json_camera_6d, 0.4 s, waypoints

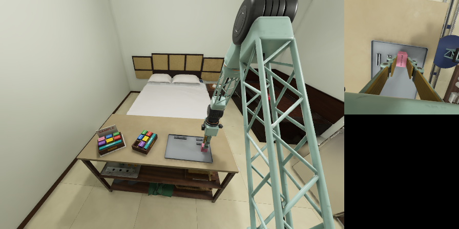R 276 245 949, 0 79 61, -11 61 -78, 37. Camera 1665, 0 -79 -61
{"arm": {"position": [0.276, 0.245, 0.949], "rotation": [0.994, 0.071, -0.088, -0.113, 0.611, -0.784], "gripper": 0.037}}

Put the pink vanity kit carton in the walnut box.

{"arm": {"position": [0.266, 0.205, 0.918], "rotation": [0.995, 0.066, -0.080, -0.104, 0.613, -0.783], "gripper": 0.032}}
